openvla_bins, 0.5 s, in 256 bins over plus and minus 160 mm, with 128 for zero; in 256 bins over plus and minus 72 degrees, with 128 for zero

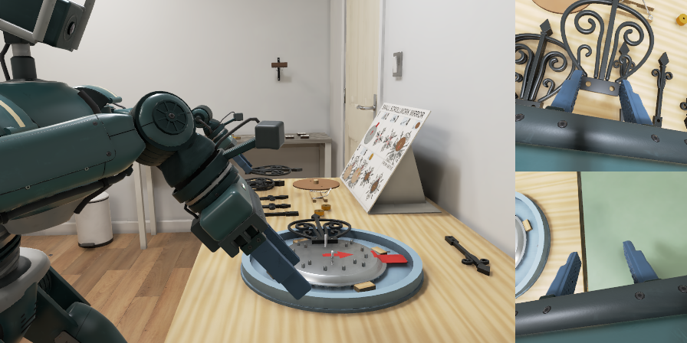R 37 109 473, 66 72 21, 8 21 -98, 59. L -31 -13 1327, 66 73 17, 2 21 -98, 51. Base. Camera 1148, -3 -98 -20

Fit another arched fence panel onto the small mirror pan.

128 128 128 128 128 128 136 165 144 43 127 129 128 95 128 128 128
